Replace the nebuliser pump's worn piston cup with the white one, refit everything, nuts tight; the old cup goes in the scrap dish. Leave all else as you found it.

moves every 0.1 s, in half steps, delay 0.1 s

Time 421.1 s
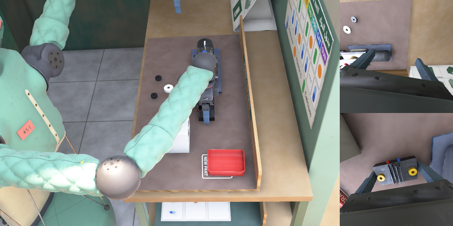C547 R507778510500600500505500600110e442719400 L492725607500600500531500595110e385687674

R497420500
R496402501
R496390505
R498392511
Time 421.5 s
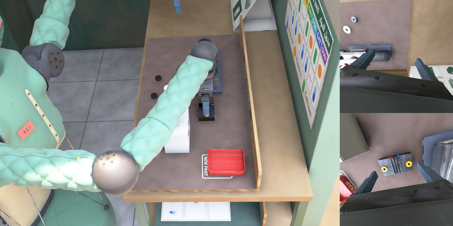C547 R507764510500600500505500600110e441712401 L492725607500600500531500595110e385687674

R499394523e498450546
R501398532
R500402547
R499410560
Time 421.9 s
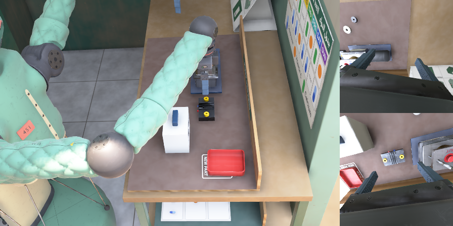C547 R508742514500600500505500600110e440701408 L492725607500600500531500595110e385687674

R499424574
R502440585
R502464595
R501482598
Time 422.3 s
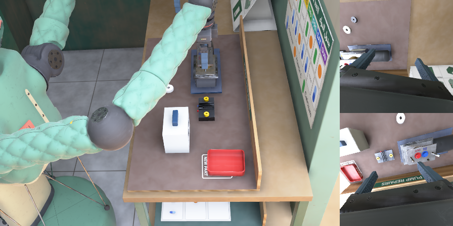C547 R508727529499600500505500600110e440693424 L492725607500600500531500595110e385687674

R501504583
R502518560
R500524537
R498522521
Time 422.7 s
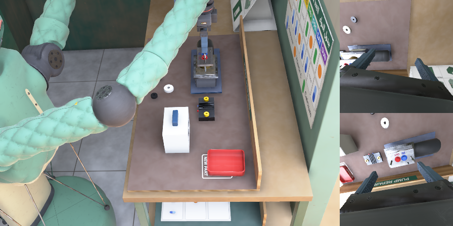C547 R510727547499600500505500600110e441693441 L492725607500600500531500595110e385686674

R497518507
R497514502
R497508500
R497506500
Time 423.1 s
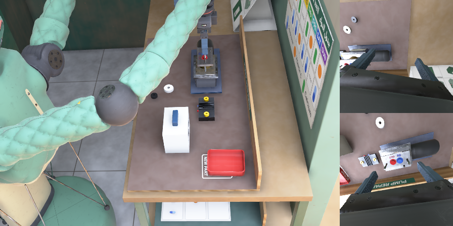C547 R510731550500600500505500600110e442696444 L492725607500600500531500595110e385686674

R496504498
R496504498
hold
hold
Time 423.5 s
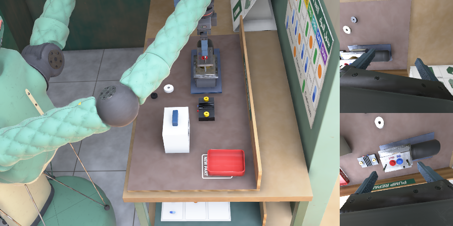C547 R510733550500600500505500600110e442696443 L492725607500600500531500595110e385686674

hold
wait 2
R498518497
R498540497
R499556498
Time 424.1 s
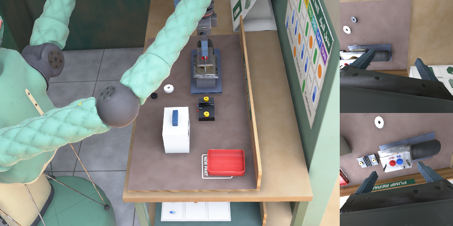C547 R510734550500600500505500600110e443697443 L491725607500600500531500595110e385686674

R497554500e509530509
R496544501
R496526498
R496510498
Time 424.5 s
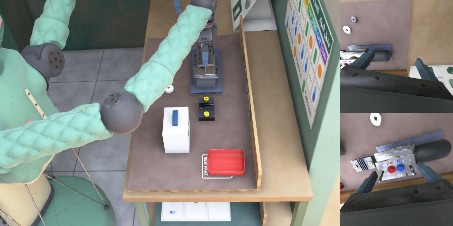C547 R510746550500600500505500600110e444702441 L492725607500600500531500595110e385686674

hold
hold
R497496500500500500460
R497496500500500500460
R497496500502500499460
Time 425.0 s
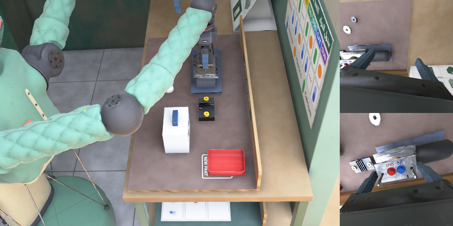C547 R510748550500600500505500600110e444703441 L492725607500600500531500595110e385686674

R496496498502500499460
R496498498500500500490
R497498500499500498490
R497498500499500498490
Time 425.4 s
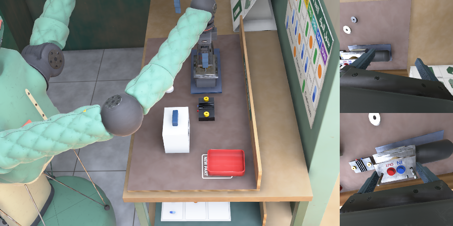C547 R510748550500600500505500600099e444703441 L492725607500600500531500595110e385686674

hold
hold
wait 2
R496476498
R496454498
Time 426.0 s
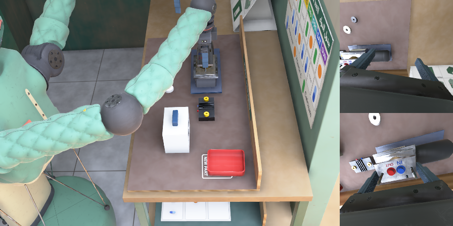C547 R510748550500600500505500600099e444703441 L492725607500600500531500595110e385686674

R497436500
R496434498
R495434496
R493436493
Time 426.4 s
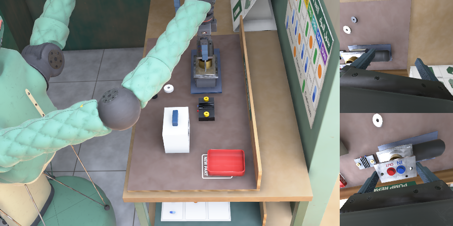C547 R510737550500600500505500600099e443698442 L491725607500600500531500595110e385686674

R480450480
R468470466
R460492458
R457510454
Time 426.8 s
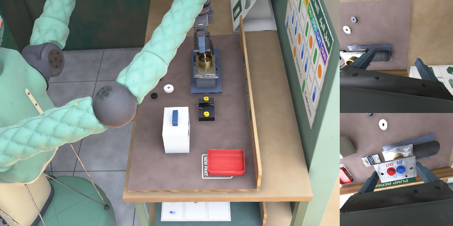C547 R506728546501600500505500600099e441693438 L492725607500600500531500595110e385686674

R458524456
R461528459
R460532462
R461536464
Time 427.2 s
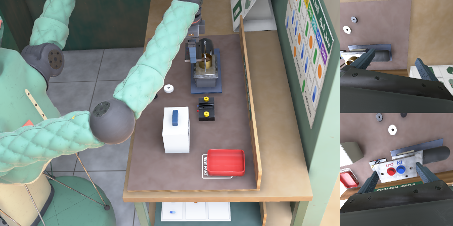C547 R498732538501600500505500600099e441694425 L492725607500600500531500595110e385686674

R464538464
R466540463e501520464
R466542463
R467542467
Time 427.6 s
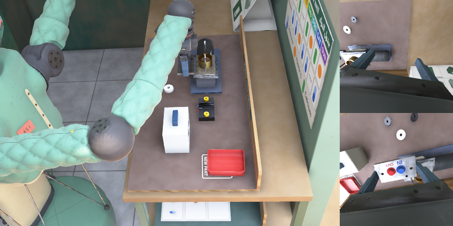C547 R491741530501600500505500600099e440697414 L492725607500600500531500595110e385687674

R468544469
R471544469
R472546471
R473550473
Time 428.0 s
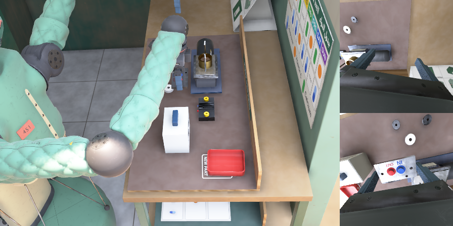C547 R485751524501600500505500600099e440702405 L492725607500600500531500595110e385687674

R474552474
R478552479
R480556480
R483554483e505532489
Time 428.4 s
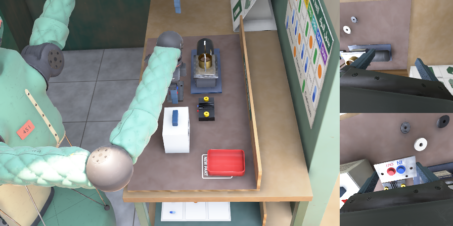C547 R480762519500600500505500600099e439708399 L492725607500600500531500595110e385687674

R486548488e505526496
R491542491
R495532496
R496520498
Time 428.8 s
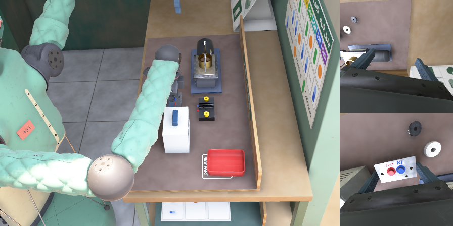C547 R478774516500600500505500600099e440712396 L492725607500600500531500595110e385687674

R497512500
R499508498
R499506498
R497502500
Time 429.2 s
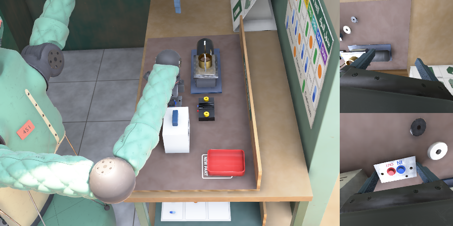C547 R478778516500600500505500600099e440715395 L492725607500600500531500595110e385687674

R497500500
R497500500500500500511
hold
hold
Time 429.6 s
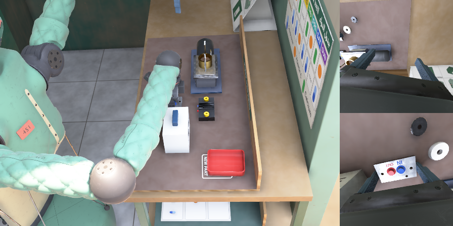C547 R478778516500600500505500600101e440715395 L492725607500600500531500595110e385687674

hold
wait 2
R498474497
R499448498500502500500
R504428505500506500500
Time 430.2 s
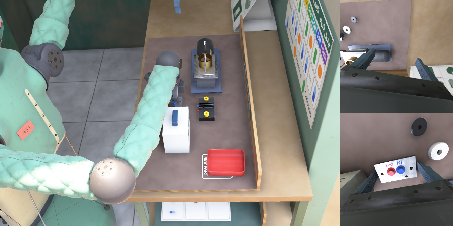C547 R478777516500600500505500600110e440715395 L492725607500600500531500595110e385687674

R508422514500512500460
R514418517500520500460
R517420520500530500460e500456537
R521422522500534500479
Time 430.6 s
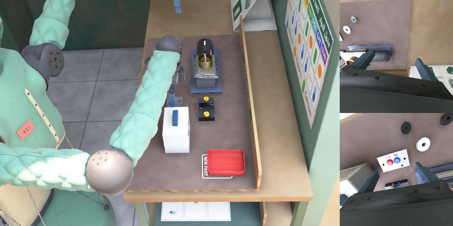C547 R480762518500600500513500599089e439707398 L491725607500600500531500595110e385687674

R520422525500536500500
R523422525502538499500
R523424525500538497500
R524424527499538498500
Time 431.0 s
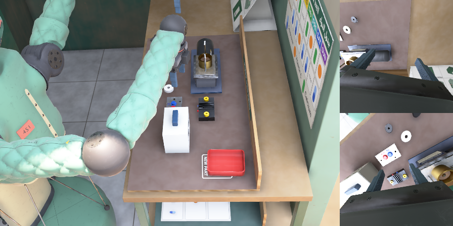C547 R485746524500600500538500592068e438697406 L492725607500600500531500595110e385687674

R524424530500538500500
R524426530500536500500
R528426529502538499500e494460563
R531430532502538499500e494462571
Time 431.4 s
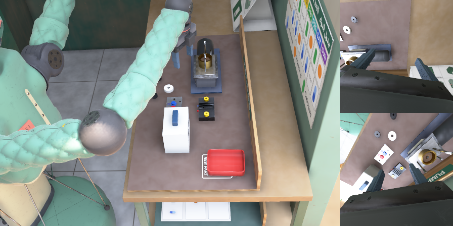C547 R491731530500600500562500578068e437688415 L492725607500600500531500595110e385687674

R530430535500538500500e495470575
R531434537499536498500
R536440540499536498500
R540454542500538497500
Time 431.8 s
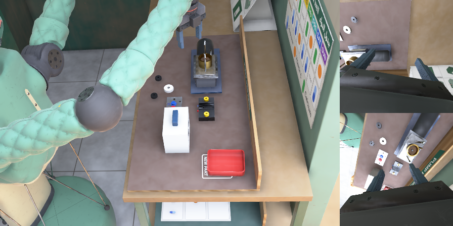C547 R498717537500600500581500559068e435679428 L492725607500600500531500595110e385686674

R543474546502538499500
R536510540500536500500
R528544532500538500500
R517564520500538497500
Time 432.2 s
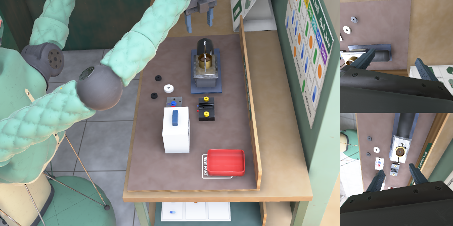C547 R507712547499600500594501535068e435678444 L492725607500600500531500595110e385686674

R509570509500536497500
R501556502500532500500
R497544500500530500500
R497532502502526499500
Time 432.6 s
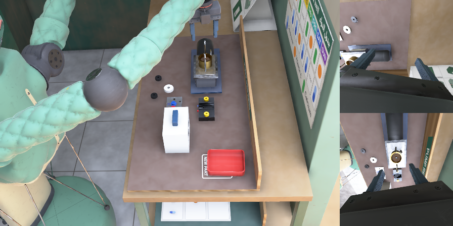C547 R510726549500600500600500509068e437683445 L492725607500600500531500595110e385686674

R497524500502520499500
R498514497500510500500
R498508497
R497504500
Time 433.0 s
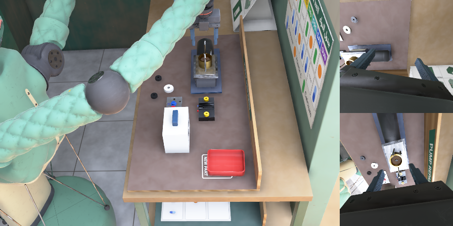C547 R510732550500600500600500495068e438685444 L492725607500600500531500595110e385686674

R497502500
hold
R496498498
hold
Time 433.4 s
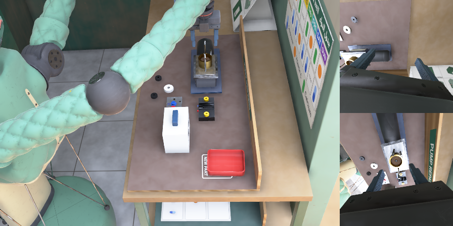C547 R510733550500600500600500495068e438685445 L492725607500600500531500595110e385686674

hold
hold
R497514500
R497532500
R496554498
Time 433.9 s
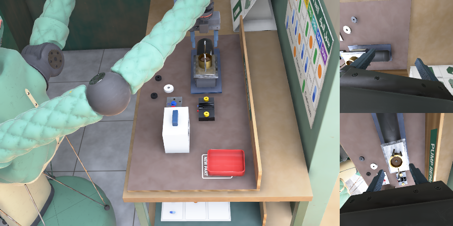C547 R510736550500600500600500495068e438686444 L491725607500600500531500595110e385686674

R498562497e513534508
R497556500
R497542500
R496530498
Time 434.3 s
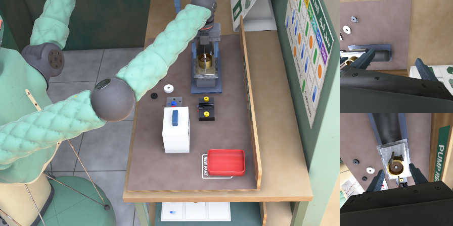C547 R510748550500600500600500495068e440690443 L492725607500600500531500595110e385686674

R496520498
hold
hold
R497496500500500500460
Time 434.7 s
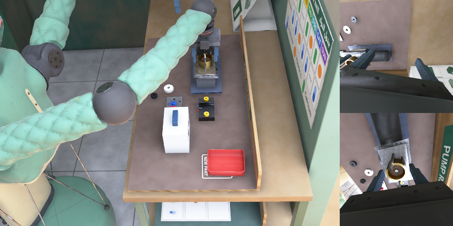C547 R510752550500600500600500495068e441693442 L492725607500600500531500595110e385686674

R497496500500500500460
R497498500502500499460
R498496497
R498496497500500500460
